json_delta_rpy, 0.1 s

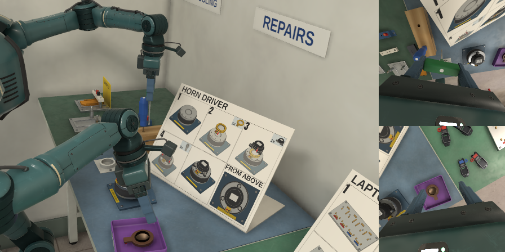R 442 -335 147, 33 -9 -94, -15 -99 4, 80. L 510 117 245, -1 0 -100, -22 -98 1, 75. Base. Camera 293 -1089 707, 25 87 -42, 97 -24 9

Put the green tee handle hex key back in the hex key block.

{"left": {"position": {"x": 11.7, "y": 16.8, "z": 0.2}, "rotation": {"roll": 0.0, "pitch": 0.0, "yaw": 2.6}, "grip": 0.60}}
